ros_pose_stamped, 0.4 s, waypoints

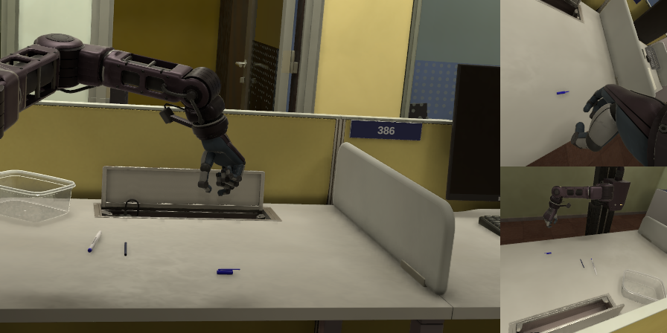R 253 -578 175, -31 15 -94, 53 -80 -30, 12, tips 14 22 90, 14 57 92, 5 36 62, -8 34 55, -18 33 50. Camera -1199 -260 545, 95 -25 -20, -24 -97 8
pose: {position: {x: 0.2528, y: -0.5780, z: 0.1753}, orientation: {x: -0.939, y: -0.296, z: 0.126, w: 0.121}}
gripper: {position: 0.0118}
thumb: {thumb_x: 0.0142, thumb_y: 0.0223, thumb_z: 0.0904}
index: {index_x: 0.0142, index_y: 0.0569, index_z: 0.0916}
middle: {middle_x: 0.0051, middle_y: 0.0365, middle_z: 0.0624}
ring: {ring_x: -0.0084, ring_y: 0.0337, ring_z: 0.0555}
little: {little_x: -0.0181, little_y: 0.0326, little_z: 0.0500}

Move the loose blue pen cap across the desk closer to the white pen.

pose: {position: {x: 0.2732, y: -0.5973, z: 0.1268}, orientation: {x: -0.860, y: -0.499, z: 0.090, w: 0.053}}
gripper: {position: 0.0122}
thumb: {thumb_x: 0.0143, thumb_y: 0.0221, thumb_z: 0.0909}
index: {index_x: 0.0139, index_y: 0.0572, index_z: 0.0916}
middle: {middle_x: 0.0058, middle_y: 0.0365, middle_z: 0.0623}
ring: {ring_x: -0.0085, ring_y: 0.0344, ring_z: 0.0555}
little: {little_x: -0.0177, little_y: 0.0326, little_z: 0.0494}
